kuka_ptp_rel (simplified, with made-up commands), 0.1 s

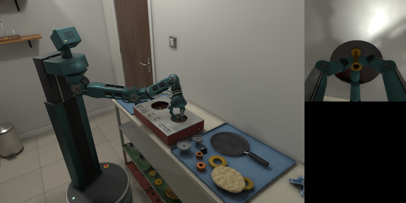R joints -30 70 45 -38 -99 -119, 638 247 90, 0 2 -100, -73 68 1, 15, tips 0 -13 152, 14 8 152, -15 9 152. Torso joints 531. Base. Camera 1093 -774 789, -48 75 -46, 86 50 -7

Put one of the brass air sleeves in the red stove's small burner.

PTP_REL {A1 0.00, A2 -0.09, A3 -0.08, A4 0.02, A5 0.14, A6 0.11}
GRIP(0.1)
